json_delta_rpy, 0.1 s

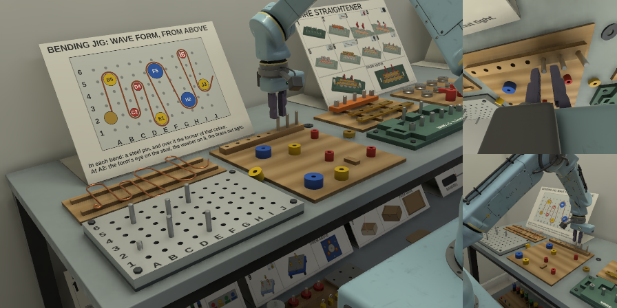R 623 -57 66, -1 0 -100, 3 -100 0, 16. Camera -156 589 368, 78 -51 -37, -57 -82 -6

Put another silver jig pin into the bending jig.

{"arm": {"position": {"x": -0.1, "y": -1.1, "z": -5.4}}}
